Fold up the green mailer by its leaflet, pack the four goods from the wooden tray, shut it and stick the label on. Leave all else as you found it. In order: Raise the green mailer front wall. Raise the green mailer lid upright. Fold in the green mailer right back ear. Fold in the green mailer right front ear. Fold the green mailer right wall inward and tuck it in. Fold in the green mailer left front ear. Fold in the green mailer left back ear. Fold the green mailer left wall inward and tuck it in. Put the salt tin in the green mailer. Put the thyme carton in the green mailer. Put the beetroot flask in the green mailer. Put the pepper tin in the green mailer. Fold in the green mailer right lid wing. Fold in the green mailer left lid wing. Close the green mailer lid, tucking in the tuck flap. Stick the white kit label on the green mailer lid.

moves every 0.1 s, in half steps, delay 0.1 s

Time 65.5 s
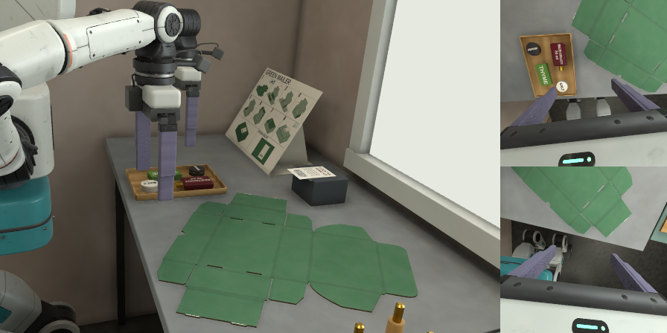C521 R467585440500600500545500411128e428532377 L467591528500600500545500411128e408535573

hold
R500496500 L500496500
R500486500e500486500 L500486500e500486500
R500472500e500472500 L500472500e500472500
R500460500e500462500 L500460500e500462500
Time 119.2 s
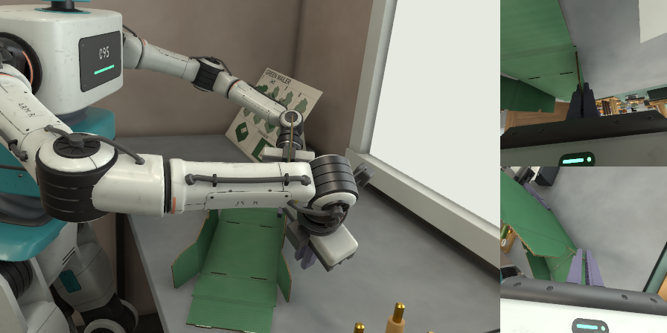C521 R536613429504578562551552431000e458557375 L532626501493563422600499490002e476563591

R511554536510558546500e508518516
R499550532509552541500
R487544525507542533500
R469528503505526518500
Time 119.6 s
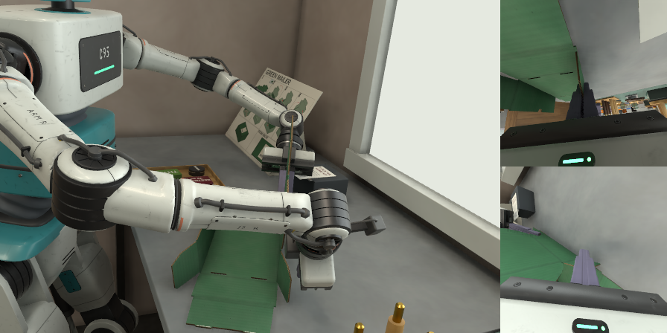C521 R536625437506575566498566425000e460563378 L532626501493563422600499490002e476563591

R453514485499510503500
R453506482493502478500
R461504491488500458500
R462504500483502451500
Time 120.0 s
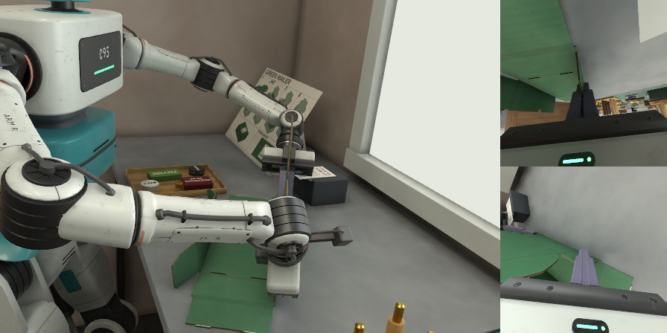C521 R527627435520576562503563422000e445563365 L532626501493563422599499490002e476563591

R459506509480504453500
R459508521477504460500e452476469 L496518498
R461510532475506476500e485480488
R470512538474510485500
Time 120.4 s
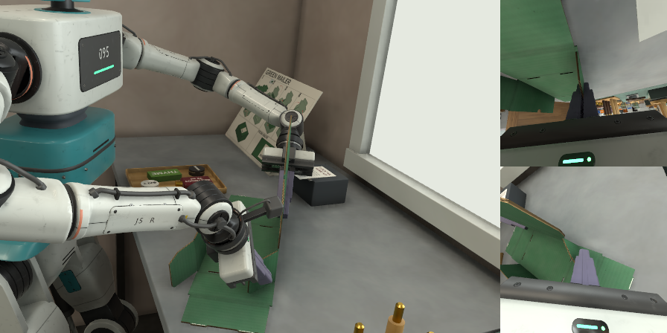C521 R519628437542576549515548413000e434559359 L532626501492563422599499489002e476563591

R479516542472514489500
R487516544470518493500
R497514544469520496500
R507514545471518499500
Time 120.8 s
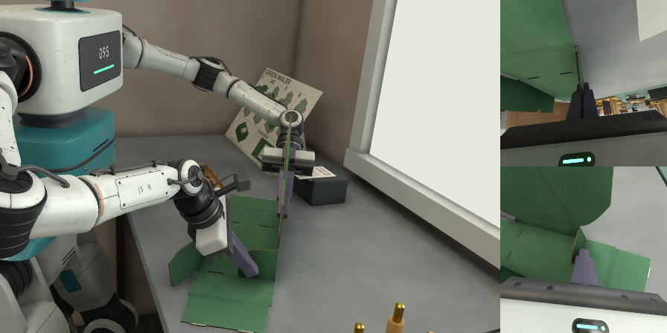C521 R515631448553581524506524403000e444565366 L532626501492563422599499489002e476563591

R514514545476516503500
R522512538479512504500
R524508530486508504500e553504559
R523506521493504504500
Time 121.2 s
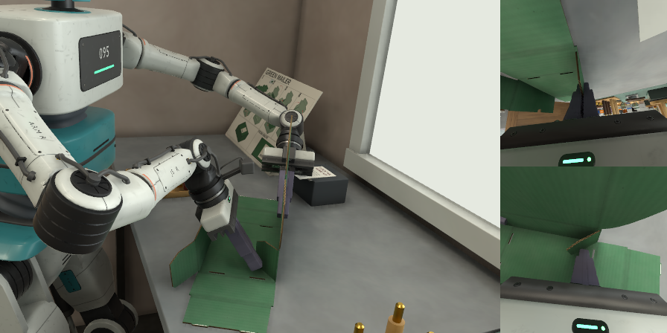C521 R517633455553585507497510401000e456570378 L532626501493563422599499490002e476563591

R521504515495502503500
R519502512497502502500
R521502511498502501500
R517502508498500501500
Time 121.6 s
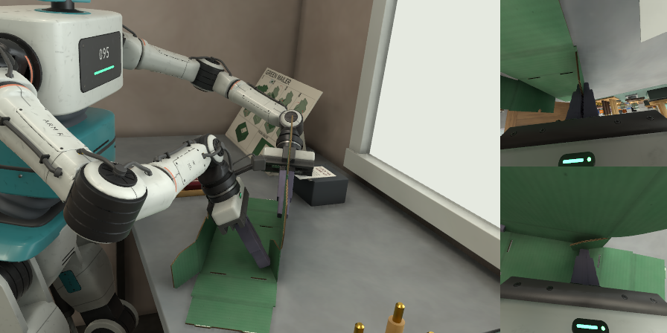C521 R522633458551586503494507400000e463569385 L532626501493563422600499490002e476563591

hold
hold
hold
R503502501
